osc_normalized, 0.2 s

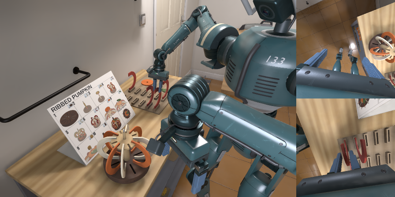R 157 -504 142, 12 8 -99, 53 -85 0, 24. L 477 109 327, 0 0 -100, 0 -100 0, 110. Base. Camera 686 334 719, -41 -73 -54, -87 49 -1

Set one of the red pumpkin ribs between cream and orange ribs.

[-0.003, 0.000, -0.001, 0.000, 0.000, 0.000, 0.98, 0.000, 0.000, 0.000, 0.000, 0.000, 0.000, -1.00, 0.000, 0.000, 0.000]
